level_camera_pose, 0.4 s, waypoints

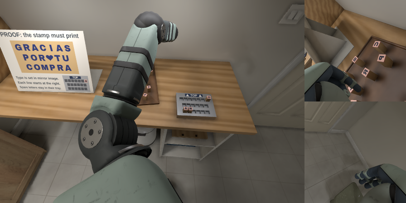R 472 378 -178, 0 100 0, 98 0 20, 81, tips 13 -10 103, 18 89 104, 3 90 105, -11 90 102. L -74 498 621, 1 100 0, 100 -1 -1, 12, tips 13 -22 105, 13 -57 106, 6 -36 62, -8 -34 56. Base. Head 58 54. Camera 580, 0 81 58, 100 0 0
R618594205500600500598500520081t500500500i500500500m500500500r500500500 L481625405501600500600499499012t500500500i500500500m500500500r500500500 B500500500 E500500

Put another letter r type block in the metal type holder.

R618594206 L469629412501600501597499523013i500501500 E499500
